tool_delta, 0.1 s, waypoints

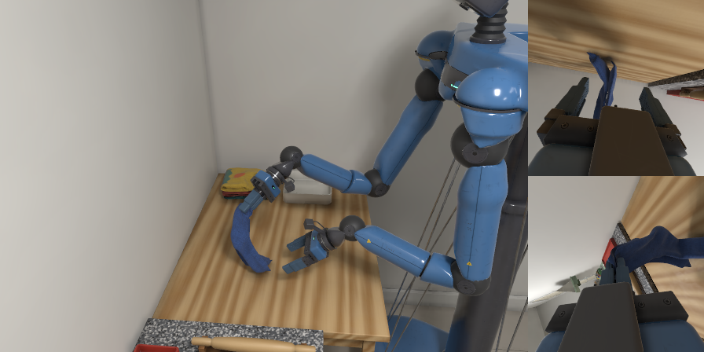R -89 701 1068, -68 49 -55, 35 87 36, 8. L 43 847 1008, -80 57 15, -17 2 -98, 92. Base. Camera 937, -2 48 88, 100 5 0

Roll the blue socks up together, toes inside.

R500500500500500500499 L497479513501499500500 B500500500
